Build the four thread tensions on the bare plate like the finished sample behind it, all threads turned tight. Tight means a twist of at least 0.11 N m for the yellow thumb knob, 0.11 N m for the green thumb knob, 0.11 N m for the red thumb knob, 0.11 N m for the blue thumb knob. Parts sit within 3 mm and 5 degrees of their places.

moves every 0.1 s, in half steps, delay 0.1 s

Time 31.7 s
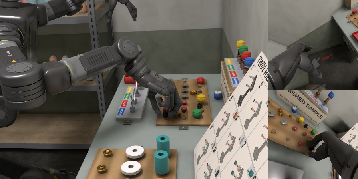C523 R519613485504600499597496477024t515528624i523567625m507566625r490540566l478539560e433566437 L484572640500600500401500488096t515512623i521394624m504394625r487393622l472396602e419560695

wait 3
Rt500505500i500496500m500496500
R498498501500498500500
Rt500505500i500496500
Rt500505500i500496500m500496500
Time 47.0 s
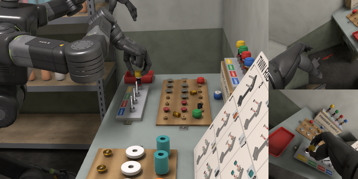C523 R500601543503600500597497477020t513530624i523566625m506565625r490543556l478542551e466563467 L484573640500600500401500488096t515512623i521394624m504394625r487393622l472396602e419560695

R501502502498628501500e539406613
R500502500498628501500e524406610
R500502500498628501500t504515495i499491497e513418600
R500502500498626501500e504436586
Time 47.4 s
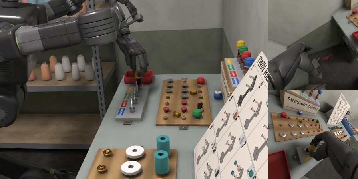C523 R500601543502600498549497413020t513530624i523565625m506565625r490543556l478542551e474546488 L484572640500600500401500488096t515512623i521394624m504394625r487393622l472396602e419560695

R501502498498628501500e499444582
R501500498500628500500e493446569
R501500498500628500500e497476547
R501500498502628499500m500494498
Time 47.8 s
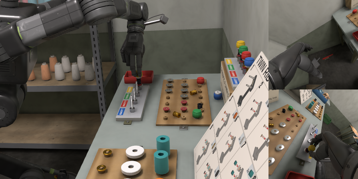C523 R500601543499600496468496405020t514530624i524565625m506565624r490543556l478542551e474534503 L484573641500600500401500488096t515512623i521394624m504394625r487393622l472396602e419559695

R501500496502628499500
R501500496502628499500e504522470
R500500494500626500500
R500500494500628500500
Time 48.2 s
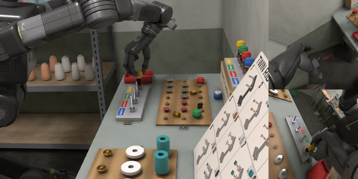C523 R500601543497600499409497460020t514530624i524565625m506565624r490543556l478542551e475536503 L484573640500600500401500488096t515512623i521394624m504394625r487393622l472396602e419559695

R498500494500628500500
R498500494502628499500
R496500495502628499500
R496500495502628499500
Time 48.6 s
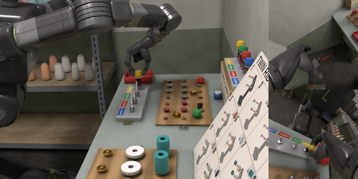C523 R500601543497600501409497541020t514530623i524565625m506565624r490543556l478542551e472537488 L484572640500600500401500488096t515512623i521394624m504394625r487393622l472396602e419559695

R496500495502626499500
R494500495502624499500
R494500495502616499500e437480419
R495500497502598501500e446488437
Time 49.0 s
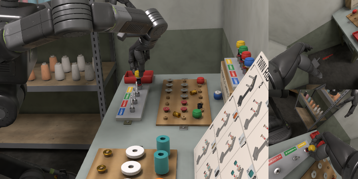C523 R500601542500600503468497595020t514530623i524565625m506565625r490543556l478542551e462534467 L484572640500600500401500488096t515512623i521394624m504394625r487393622l472396602e419559695

R495498497502562501500
hold
hold
hold
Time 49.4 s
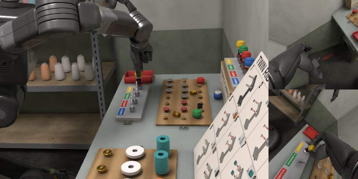C523 R500601542500600504504496600020t514530623i524566625m506566625r490543556l478542551e454532459 L484572640500600500401500488096t515512623i521394624m504394625r487393622l472396602e419560695

R498500499t501511497i499493498m500494498
R498500501500498500500t500504499i500498499m500498499
Rt500499500i500501500m500501500
R498500499500494500500t500499500i500501500
R498498499500478500500t500498500i500502500m500502500
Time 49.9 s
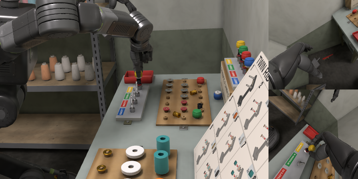C523 R500601542500600504503496600023t514529624i524567625m506567625r490543556l478542551e455532459 L484572640500600500401500488096t515512623i521394624m504394625r487393622l472396602e419560695

R500498500500456500500t500498500i500502500m500503500
R502498499500424500500t500498500i500502500
R502498499500396500500i500501500
R501496502500382500500t501497500r500499502l500499501
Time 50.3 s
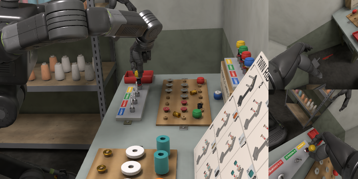C523 R500601542499600503468497595027t514527624i524569625m506570625r490543556l478542551e459536463 L484572640500600500401500488096t515512623i521394624m504394625r487393622l472396602e419560695

R499496502500380500500i500501500r500498506l500498505
R499496502499378498500t501497501r500498504l500498504
R499496502499376498500r500498506l501498504
R499496502498376499500r500499505l501499504e536502610
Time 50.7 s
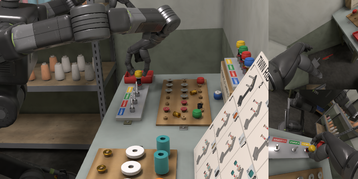C523 R500601542497600502410497543031t515524624i524570625m506570625r490541560l478540555e470541479 L484573640500600500401500488096t515512623i521394624m504394625r487393622l472396602e419560695

R498498501498378501500r500499505e523490600
R498498501498378499500r500500502l500501503e510466593
R498496501498378499500r500500501l500500501e499450582
R498496501498378499500r500500501l500500501
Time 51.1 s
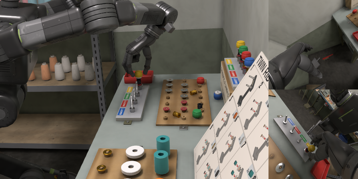C523 R500601543497600499407497464032t515523625i524570625m506570625r490540565l479539559e475540498 L484573640500600500401500488096t515512623i521394624m504394625r487393622l472396602e419560695

R498496499500380500500
R498498499500380500500e491470511
R498498499500380500500e480448504
R498498499499380498500e476442497
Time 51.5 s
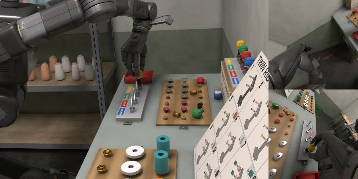C523 R500601543499600497462497408032t515523625i524570625m506570625r490540566l478539559e474532505 L484572640500600500401500488096t515512623i521394624m504394625r487393622l472396602e419560695

R496496499500380500500
R495498497500378500500
R497498497500380500500
R497498497500378500500
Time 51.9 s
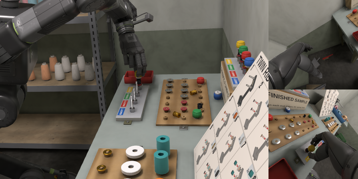C523 R500601543501600497540497409032t515523625i524570625m506570625r490540566l478539559e469523500 L484573641500600500401500488096t515512623i521394624m504394625r487393622l472396602e419560695

R497498497500380500500
R497498497500380500500
R497498497500380500500
R497498497500378500500
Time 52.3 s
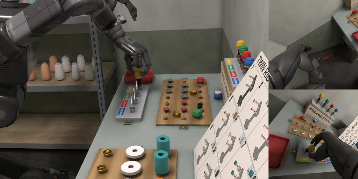C523 R500601543503600499594497466032t515523625i524570625m506570625r490540566l478539559e464522483 L484572640500600500401500488096t515512623i521394624m504394625r487393622l472396602e419560695

R498498494502382499500e444536385
R500500494502392499500
R501500496502402499500
R501500496500416500500
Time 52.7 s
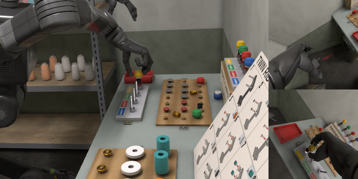C523 R499601543503600501591497540032t515523625i524570625m506570625r490540566l478539559e454528461 L484572640500600500401500488096t515512623i521394624m504394625r487393622l472396602e419560695

R501498498500426500500e484534465
R501496498502442499500
R499498498502466499500
hold
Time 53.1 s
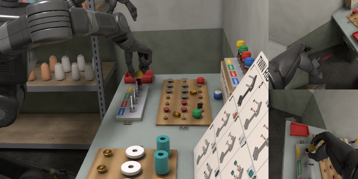C523 R500601543502600503564497576032t515523625i524570625m506570625r490540566l478539559e450534454 L484572640500600500401500488096t515512623i521394624m504394625r487393622l472396602e419559695

hold
R500498500500500500500
hold
hold
R498498499t500502500
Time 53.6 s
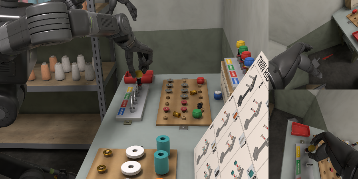C523 R500601542502600503562497578032t515523625i524570625m506570625r490540566l479539559e450535453 L484572640500600500401500488096t515512623i521394624m504394625r487393622l472396602e419559695

R496498499500502500500t500506500i500495501m501494501
Ri500491501m501491501
R498498501500508500500t500505500i500496500m500496500
R498500499500530500500t500505500m500501499e507514502
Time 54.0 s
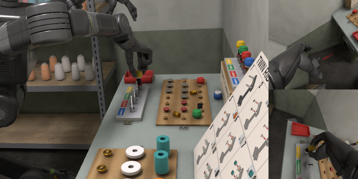C523 R500601543502600503563496577023t515528625i524566626m507566627r490540566l478539559e450535453 L484572640500600500401500488096t515512623i521394624m504394625r487393622l472396602e419559695

R496500499500556500500t501507498i499495498m499496498r500500499
R496500499500576500500t502513496i499492498m500491497r500500497l501501498
R498498501500590500500t502517494i498488497m499486496
R499498502500602500500m500488496r500500497l501501497
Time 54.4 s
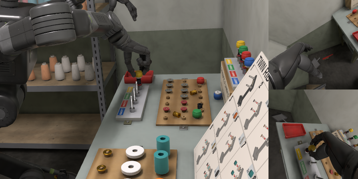C523 R499601543503600502587497549020t515530624i525565625m506566626r490540564l479539558e452536455 L484572640500600500401500488096t515512623i521394624m504394625r487393622l472396602e419559695

R499498502500612500500r500500497
R498496501500620500500r500500497l500500498
R498496501500626500500r500500497l500500498e559474624
R498498501498628501500t502518494r500500497l500500498
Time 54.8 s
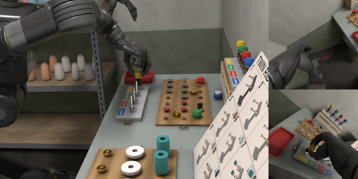C523 R500601543503600500597497476020t515530624i524564625m507565626r490540561l479540555e462532470 L484573640500600500401500488096t515512623i521394624m504394625r487393622l472396602e419559695

R498498501498626501500e539486620
R498498501498628501500r500501497l500501498e525480616
R498496499500626500500e507464604
R499496498500626500500e507482588
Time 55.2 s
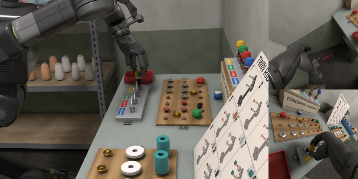C523 R500601543502600497547497412020t514530624i524564625m507565626r491541558l479540553e470528493 L484573640500600500401500488096t515512623i521394624m504394625r487393622l472396602e419559695

R499496498500626500500r499501499l500501498
R499496498500624500500
R499498498502624499500e518536520
R499496496502624499500r500501499
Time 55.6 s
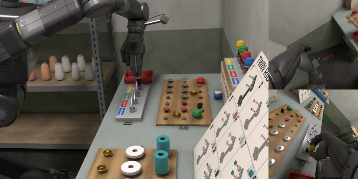C523 R500601543499600496466496406020t515530624i524564625m507565626r490542557l478542551e472528506 L484573640500600500401500488096t515512623i521394624m504394625r487393622l472396602e419559695

R499496496502626499500
R499496496500624500500e506524471
R499496496500624500500
R497496497502626499500
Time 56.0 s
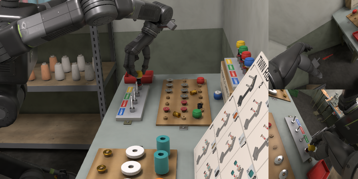C523 R500601543497600498408497461020t515530624i524564625m507565626r490542556l478542551e474534504 L484572640500600500401500488096t515512623i521394624m504394625r487393622l472396602e419559695

R497496497502624499500
R497496497502626499500
R497496497500624500500
R497496497502626499500
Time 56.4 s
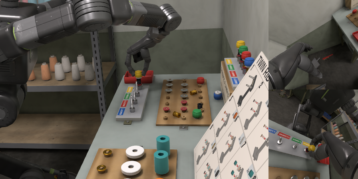C523 R500601543497600501410497543020t515530624i524564625m507565626r490542556l478542551e472535488 L484572640500600500401500488096t515512623i521394624m504394625r487393622l472396602e419559695

R497496497502626499500e443490392
R497496497502624499500e436492396
R497496497500612500500e441502411
R496496499502590499500e452502435
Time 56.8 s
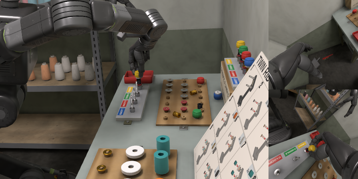C523 R500601542499600503469497595020t514530624i524564625m507565626r490542556l478542551e461533468 L484573640500600500401500488096t515512623i521394624m504394625r487393622l472396602e419560695

R498496499502552499500
Rt504518495r500501500
hold
R498496499499500498500
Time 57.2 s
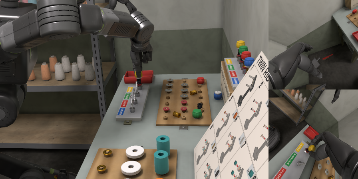C523 R500601543499600504501496600020t514530624i524564625m507565626r490543556l478542551e455533459 L484572640500600500401500488096t515512623i521394624m504394625r487393622l472396602e419560695

R498496499
hold
Rt503516495i498492497m499491496
Rt501507498i499496499m500496498
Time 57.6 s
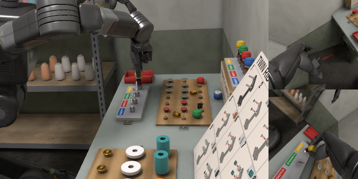C523 R500601542500600504501496600020t514530624i524564625m507565626r490543556l478542551e455532459 L484573640500600500401500488096t515512623i521394624m504394625r487393622l472396602e419560695

R498496499498498501500t500499500i500501500m501500500
Rm501501500
R498496499500496500500t500498500i500501500m500501500
R498496499500480500500t500498500i500502500m500502500
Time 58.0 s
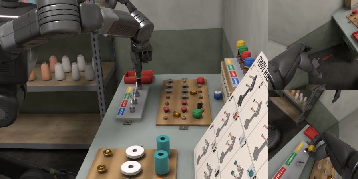C523 R500601542500600503500497600024t514528624i524566626m507567626r490543556l478542551e455532460 L484572640500600500401500488096t515512623i521394624m504394625r487393622l472396602e419559695

R499498498500456500500t500496500i500504500m500503500
R500500500500426500500t501496500i500505500m500504499r500498503l500499504
R502500499500398500500i500503500m499502499r500497504l500499503
R501498502500382500500r500498507l501498506
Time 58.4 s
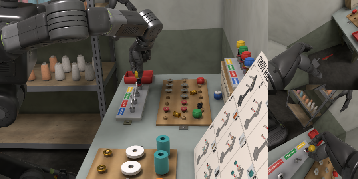C523 R500601542499600503467497594031t515524624i524570626m507571626r490542558l478541552e459536463 L484572640500600500401500488096t515512623i521394624m504394625r487393622l472396602e419560695

R501496502500374500500l500500503
R499496502500372500500r500499503l500500503
R499496502498372501500r500500502l500500502
R498496501498374499500i499500500r500500502
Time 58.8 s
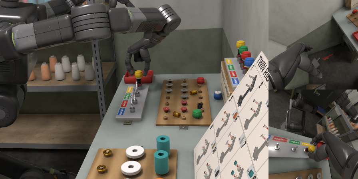C523 R500601543497600502408496539032t515523624i524571626m506571625r490540563l478540557e471542480 L484573640500600500401500488096t515512623i521394624m504394625r487393622l472396602e419560695

R499498502498374499500r500500502e518482599
R498498501499374498500r500500502l500500501e506454592
R498498501498372499500e497450576
R498496499498372499500
